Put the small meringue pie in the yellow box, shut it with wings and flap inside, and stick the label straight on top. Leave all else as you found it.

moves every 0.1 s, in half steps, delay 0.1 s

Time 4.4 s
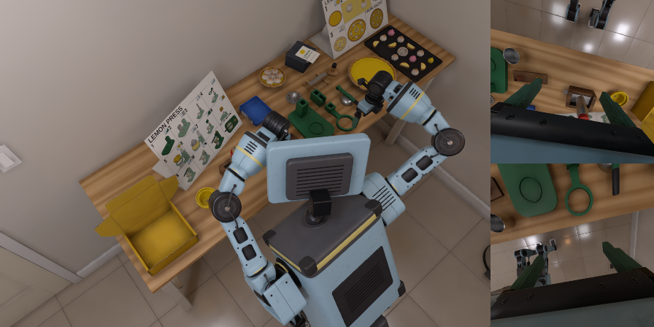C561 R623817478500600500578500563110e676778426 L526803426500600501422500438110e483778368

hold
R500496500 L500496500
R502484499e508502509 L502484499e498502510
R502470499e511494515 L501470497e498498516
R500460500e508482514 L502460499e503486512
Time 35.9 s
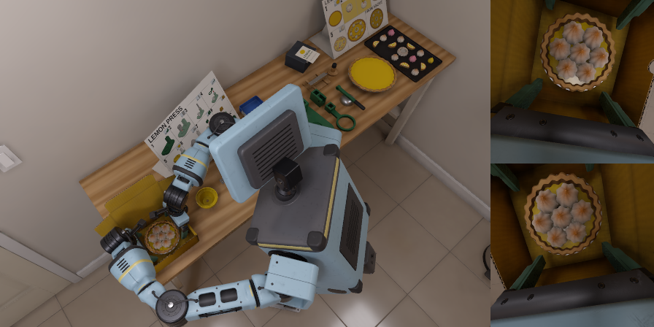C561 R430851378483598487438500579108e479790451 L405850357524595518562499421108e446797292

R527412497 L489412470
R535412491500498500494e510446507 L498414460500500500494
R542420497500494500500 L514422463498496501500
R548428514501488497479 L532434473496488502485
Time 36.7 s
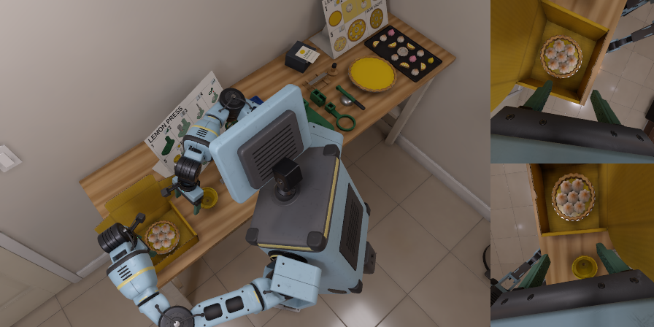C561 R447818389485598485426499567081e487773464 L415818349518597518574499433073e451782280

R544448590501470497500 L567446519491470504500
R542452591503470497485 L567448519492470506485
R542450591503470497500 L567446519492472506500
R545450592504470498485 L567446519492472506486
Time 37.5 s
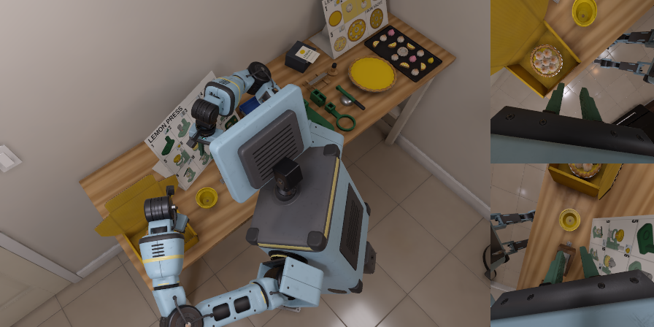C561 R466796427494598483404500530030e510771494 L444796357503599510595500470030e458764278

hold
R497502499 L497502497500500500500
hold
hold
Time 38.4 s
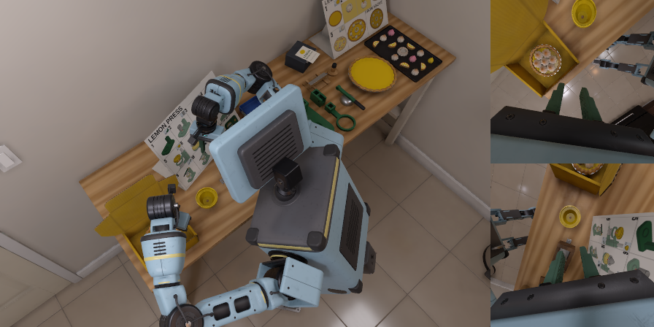C561 R466796428495598483404500528030e511771495 L445795357503599510596500471030e458763279

R500494500 L500494500
R500482500e488510497 L500480500e491506504
R502464499501500502500e480510494 L502464499501500502500e484506509
R500450500e484494489 L502452499e490492511
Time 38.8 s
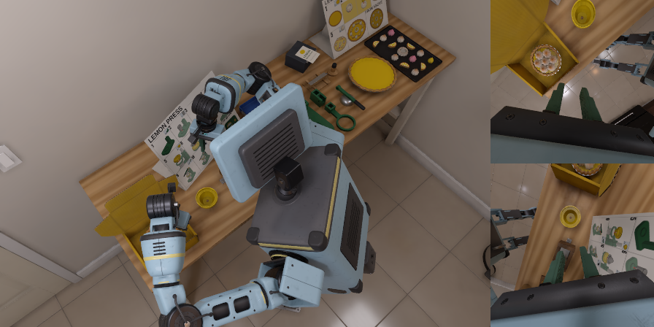C561 R467793428495598483404500528030e510772494 L445792357503599510596500471030e457763279

R502444499501500502500e486486484 L502444499501500502500e491484515
R502446499e492480486 L503446501e498478514
R502450499e499472487 L503450501e502472510
R500458500500500500500e503472488 L500458500e504472509
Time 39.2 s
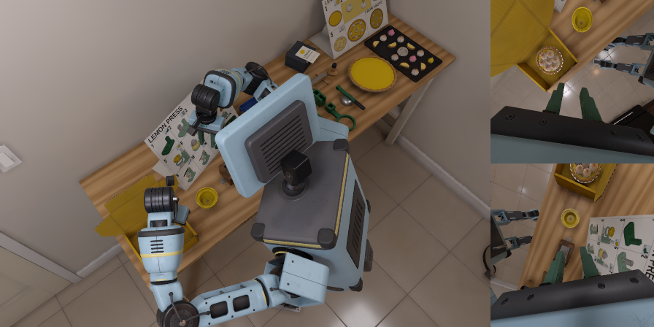C561 R467781428493598484404498528030e507769491 L445780357501599511596502471030e456760282

R500458500e505470487 L500458500e508470508
R500462500e507472486 L500462500e510472509
R500470500e509478485 L498470501e512476508
R496484502499500498500e509488485 L496484502499500498500e512484508
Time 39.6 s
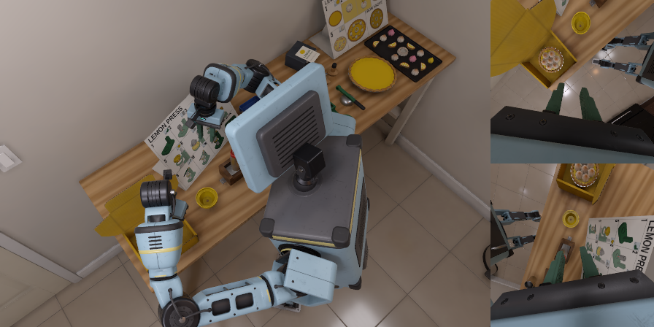C561 R467771428493598484404498528030e508762489 L445771357502599511596501471030e457754284

R494502501498500496500e501508488 L494504501498500496500e504504509
R496510500e495514493 Le498512505
R498506501
hold
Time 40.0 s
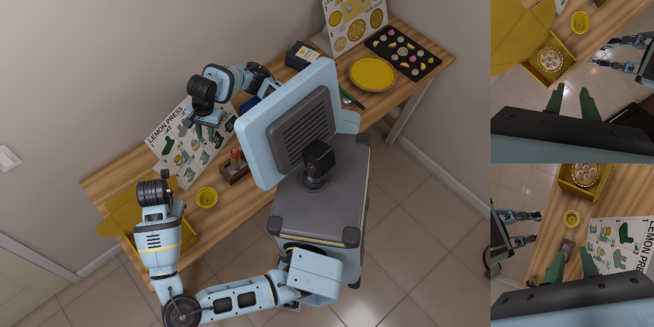C561 R466772428496598483404501528030e509763486 L444771357504599510596499471030e458753285

L504494500
hold
B500501499
B500504497
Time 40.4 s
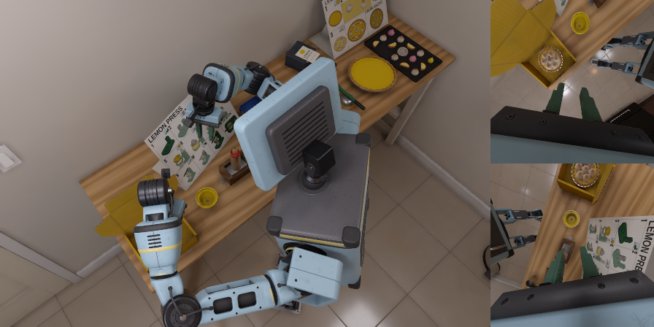C561 R466771429495598483404500528030e509762486 L445771357503599510596500471030e458753285

B500507495
B499510493
B499513491
B499515489
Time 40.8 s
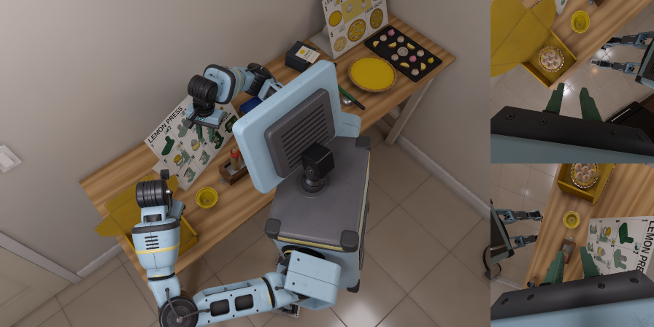C561 R467771427495598483405500530030e510762484 L444771356503599510595500469030e457753284

B499518487
B499520485
B499523483
B499525482
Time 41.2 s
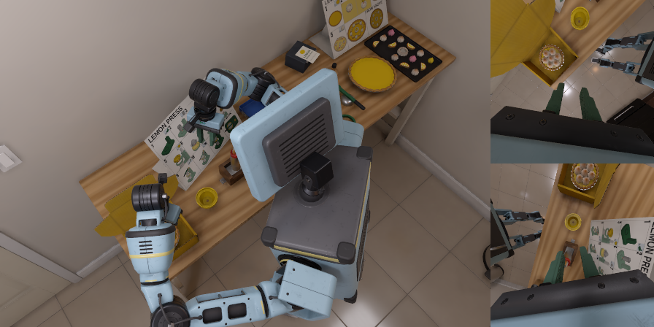C561 R467771423494598483406500534030e513762479 L442770353504599510594500465030e452753281

B499527481
B499529479
B498531477
B498533476
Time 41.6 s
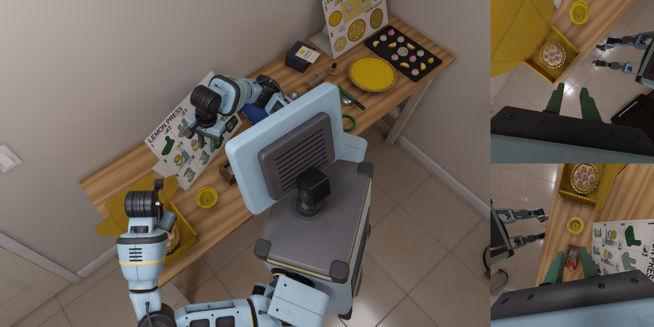C561 R468771417493598484408500540030e517762470 L438770348504599509592500460030e444753276

B499535475
B499536474
B499537473
B498537473
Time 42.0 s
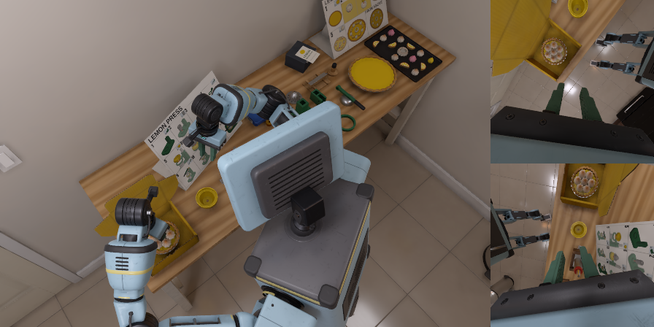C561 R469771408492598484412500547030e521762458 L433770342505599509588500453030e434753270

B498538472
B498539472
B499539472
B499540471
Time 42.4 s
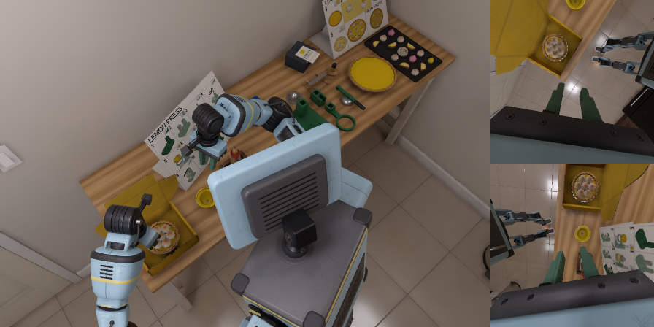C561 R469771400490598485416500554030e526762445 L428770337506599509584500445030e423753265

B499540471
B498539472
B498538472
B499538472
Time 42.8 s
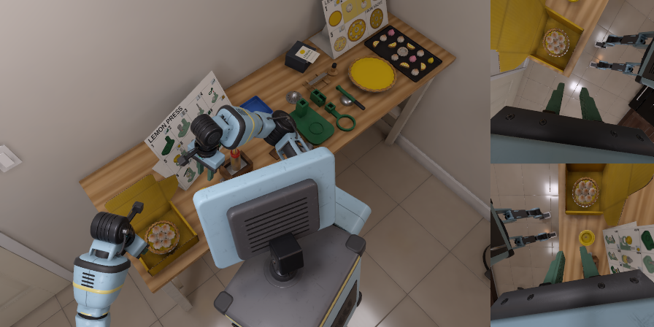C561 R468771390489598486421500561030e528762431 L422770332507599508579500438030e410753260

B499537473
B499536474
B498534475
B498533476
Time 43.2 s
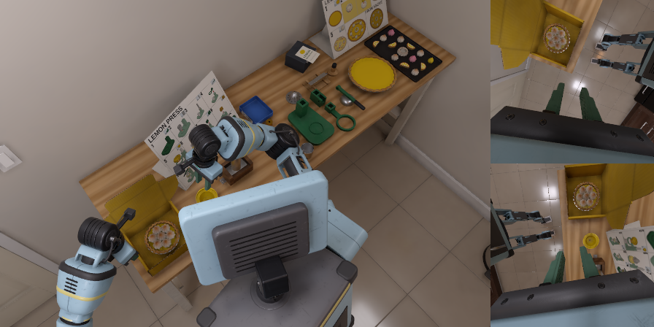C561 R466771382488598487426500568030e530762417 L415770328507599507573500432030e398753257

B499531478
B499530479
B499528480
B499525481
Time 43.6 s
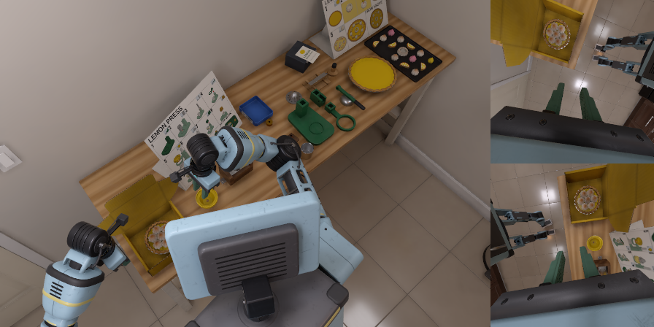C561 R464771376487598488431500572030e530762406 L410770324508599507569500427030e388753255

B499523483
B499521485
B499518487
B499515489
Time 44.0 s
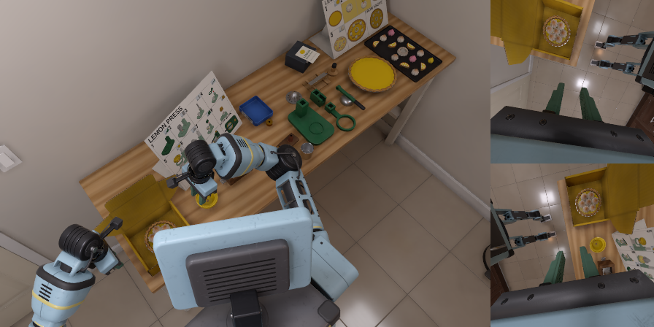C561 R463771371486598488435500576030e530762397 L406770322508599507565500424030e380753255

B499513490
B499510492
B499508495
B500505497
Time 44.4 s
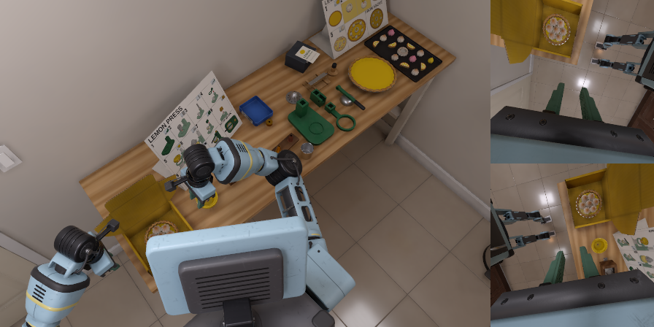C561 R462771368486598489437500578030e530762392 L404770321508599506563500422030e375753254

hold
hold
hold
hold
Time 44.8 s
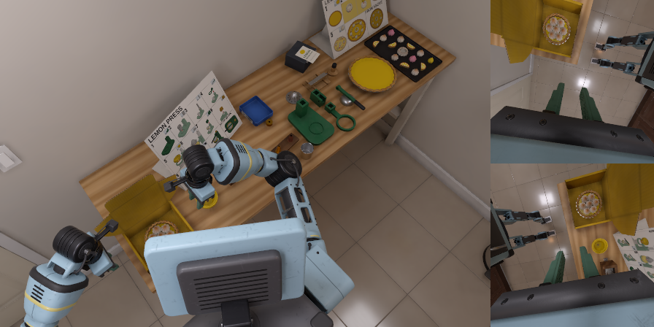C561 R462771368486598489437500578030e530762391 L404770321508599506562500422030e374753254

hold
hold
hold
hold
R483516525e504492500 L483516525e504492505
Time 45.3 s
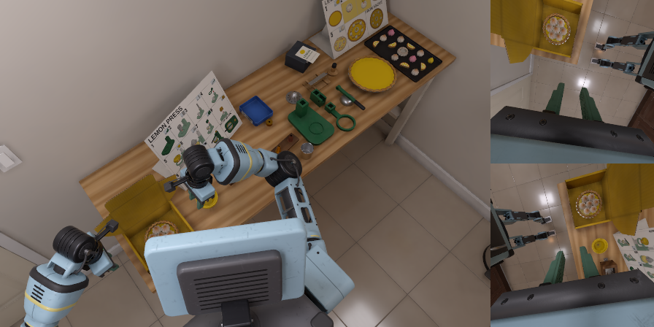C561 R462771368486598489437500578030e530762391 L403770321508599506562500422030e374753254

R463532551e506482499 L463534551e507482512
R456540563e504478498 L455540561e510480518
R456540563e497478497 L455540561e512482523
R457538561e489478496 L455538561e514494533
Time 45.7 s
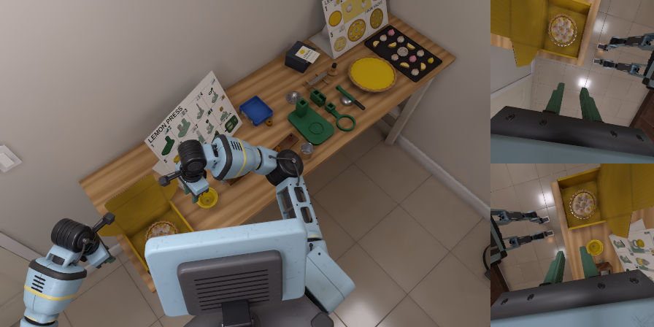C561 R456777376487598488437501578030e530759391 L397776330509599506562499422030e376750257

R457538561e480488494 L457538561e516508541
R458538562e468502492 L457538561
R458538562e461510491 L455538561
R457540561e456512489 L457540561
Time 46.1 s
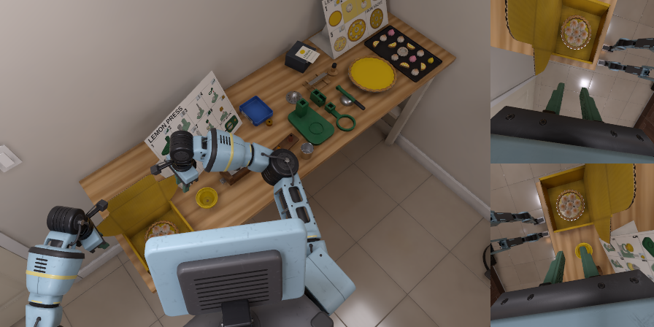C561 R446785390487598488437501578030e526757390 L388784343509599506562499422030e379751265

R457540561502502499500e450510485 L457542561
R458538558e445508480 L459538560
R459536555e444508477 L461534556
R472524536e461504482 L475522537
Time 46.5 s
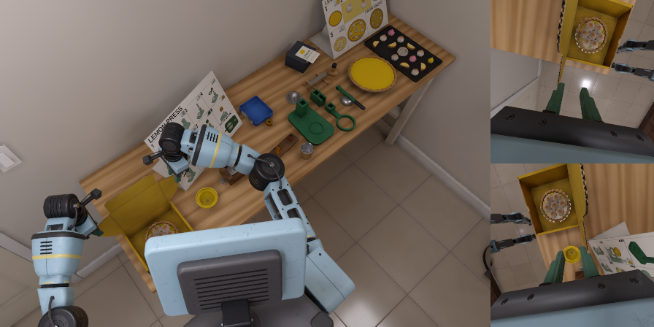C561 R437793403487598488438501578030e515759386 L378793356509599506562499422030e387754278

hold
L498500501
hold
hold
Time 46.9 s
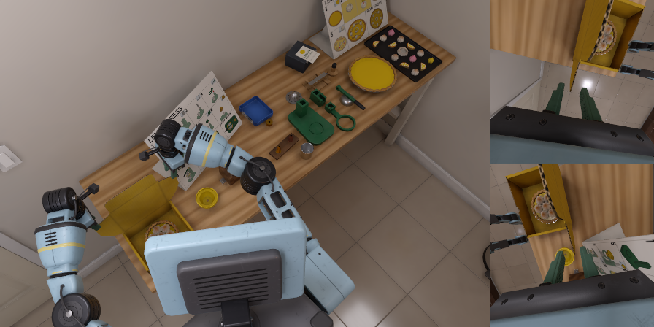C561 R434796407487598489438501578030e510759384 L375796361509599506562500422030e392755284

R499502503 L499500503
R498510501500500500497 L501508502500500500496
R497528497 L503528501
R493546494501500502497 L503546501
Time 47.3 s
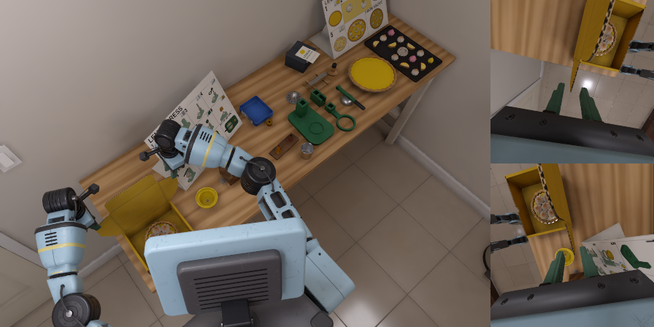C561 R433797407487599489438500578027e510760384 L375796361508599506562500422026e392756284

R493552494 L502552504500502500500
R494542496 L502544504
R497522497 L501524502
L500506500501500502497
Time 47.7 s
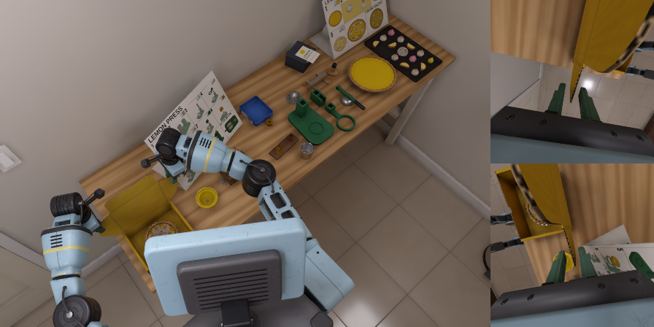C561 R432807406486598489438500578024e511766385 L375807361508599506562500421026e390761284

hold
hold
R500502500500500500476 L501500502499500498477
hold
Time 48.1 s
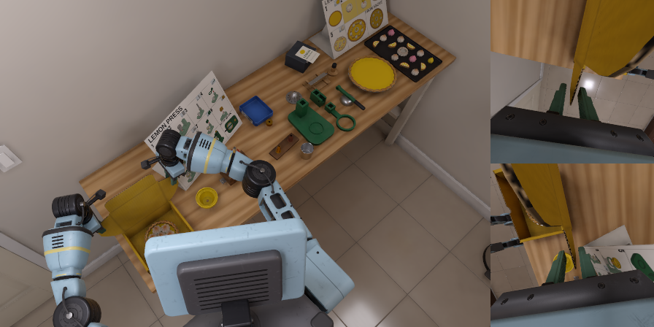C561 R432808406486598489438500578024e511766385 L375807361508599507562500421023e390761283

hold
hold
hold
hold
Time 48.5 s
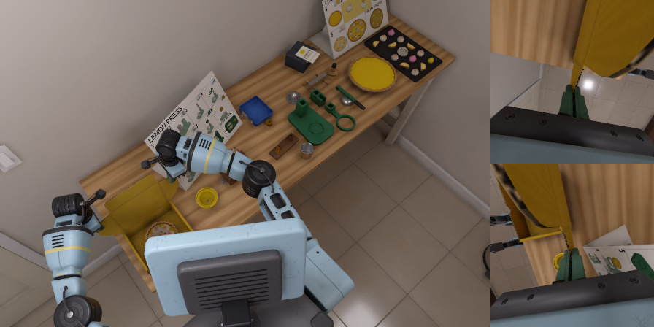C561 R432808406486598489438500578002e511766385 L375807362508599506562500421002e390761284

hold
hold
R497498499 L497500499
R496498500
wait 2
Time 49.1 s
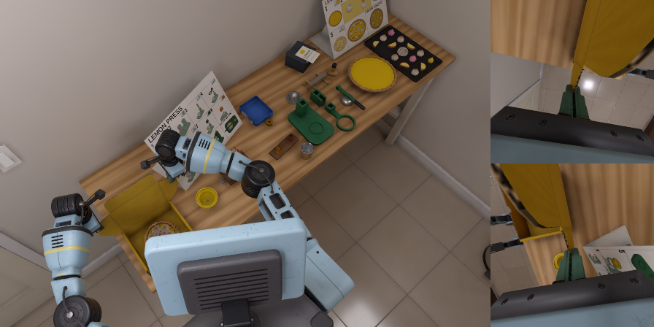C561 R432808406486598489438500578002e510766384 L375807361508599507562500421002e390761284

hold
R506500489500534500500 L511500491498466501500
R511500475500568500500e546502519 L522500481498430501500
R511498467501580502500e543498518 L529500481501418502500
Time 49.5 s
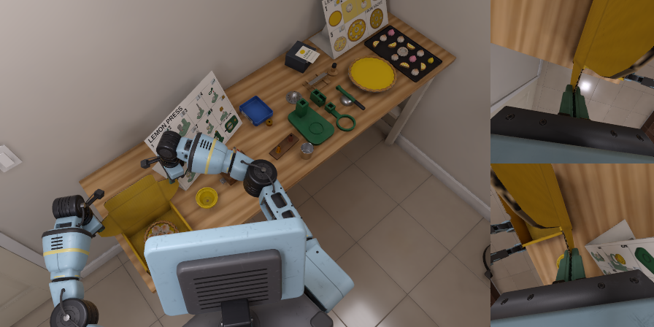C561 R432808404485598492453500588002e512766385 L376807360507599508574500433002e389761282

R506498464500582500500e529498511 L530500484500418500500
R500498465500582500500e513498505 L533500490497418499500
R496502467498580501500e503498501 L533502494497418499500
R490500467498580501500e489494496 L533500501498420501500
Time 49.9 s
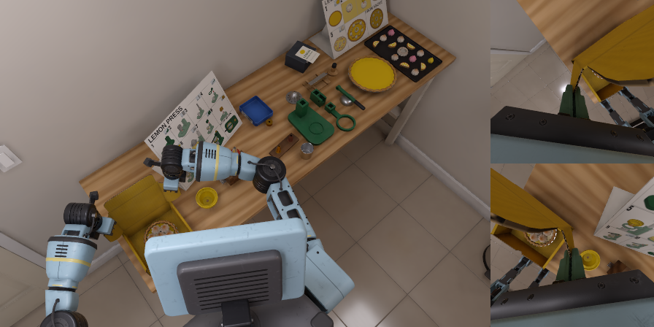C561 R434808397483598503512499599002e519766388 L383807357501599511599500489002e383761275

R486500469500580500500e479492492 L533500505498418501500
R483500470500580500500 L533500510498418501500
R481500471500578500500 L531500510501422502500
R488504473505562507500 L530506504509438505500
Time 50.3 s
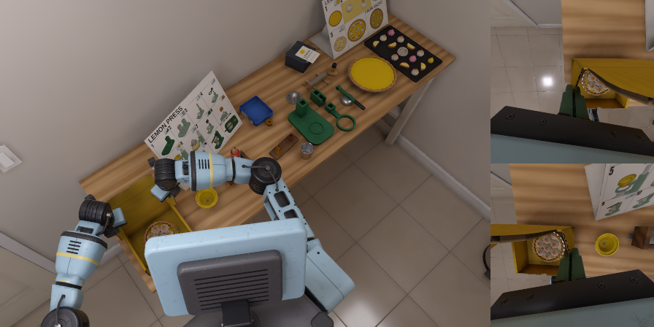C561 R431808391487598512567500574002e515765387 L390807358495599509588500548002e385759276

R501510471513542514500 L528510494516458511500
R514516468522522521500 L528518479523478518500
R523522464528508523500e540508517 L528522468529494522500
R526528465530500524500e540510515 L526528465531500526500
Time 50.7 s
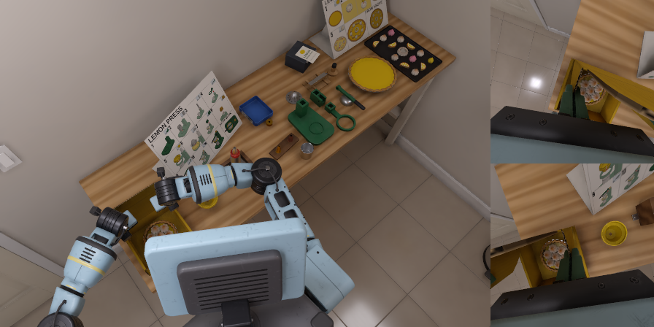C561 R432811384480594529584502554002e516766387 L396810356481596521572498570002e382758273

R525530467530500524500 L525530467531500526500
R524534470530500524500 L524534470530500524500
R523538472530500524500 L522538471528500525500
R521540473531500526500 L519540474531500526500
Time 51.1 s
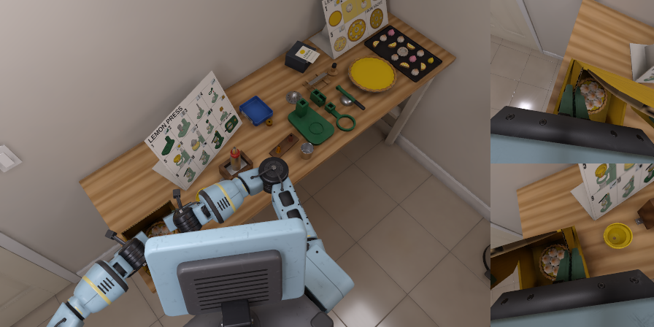C561 R437817378463578551584504555002e523770390 L401817349464582544572495569002e377761263

R520542476531500526500 L518542477530500524500
R516546478530500524500e492544492 L515542480530500524500e502542505
R513542481528500523500e489542490 L514540483528500523500
R508528488515500515500 L509524490516500512500
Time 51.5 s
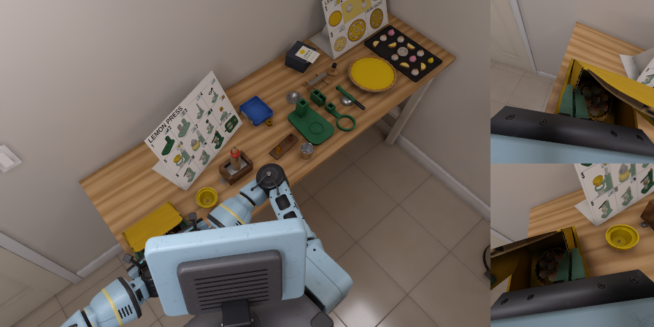C561 R441826373450555567583507556002e523779389 L405826344450561562574493567002e376770262

L503508497506500504518
hold
hold
hold
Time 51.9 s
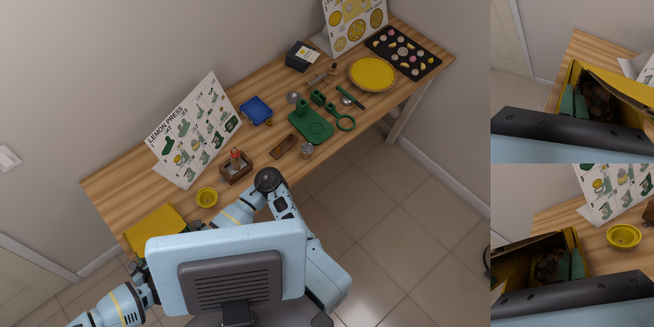C561 R442828372448549570582508556002e522783388 L406828343448556565574492567002e376774263

hold
hold
hold
hold
L508488483
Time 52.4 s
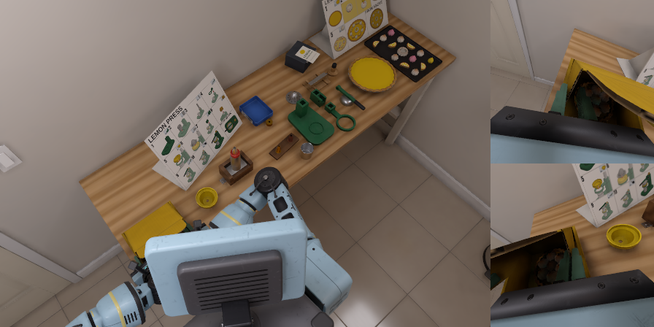C561 R442828372448549570582508556002e522783388 L406828343448556565574492567020e376774263

L514476468500500496500
L507472462500502480503
L496476462500506461507
L483482466502508440500e463478372
